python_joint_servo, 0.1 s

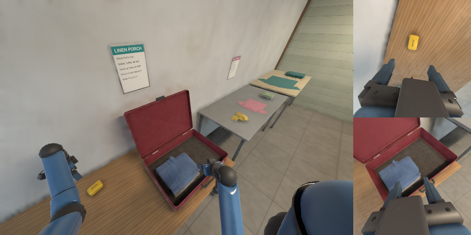R joints 11 -14 144 7 -88 -8, 441 -254 357, 67 0 -74, 0 -100 0, 60. L joints 29 37 74 -1 -106 -77, 582 502 297, 7 6 -100, -74 -67 -9, 89. Torso joints 806. Base. Head -12 38. Camera 113 -15 986, 77 -16 -61, -21 -98 0
right.servo_j([0.184, -0.247, 2.505, 0.121, -1.535, -0.139])
right.gripper.move(0.060)
left.servo_j([0.508, 0.646, 1.283, -0.020, -1.843, -1.352])
left.gripper.move(0.089)
torso.move(0.806)
base.move(0.000, 0.000, 0.000)
head.move(-0.208, 0.662)

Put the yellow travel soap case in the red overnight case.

right.servo_j([0.191, -0.246, 2.503, 0.126, -1.535, -0.144])
left.servo_j([0.505, 0.645, 1.287, -0.021, -1.845, -1.350])
base.move(-0.004, 0.014, -0.019)
head.move(-0.206, 0.662)
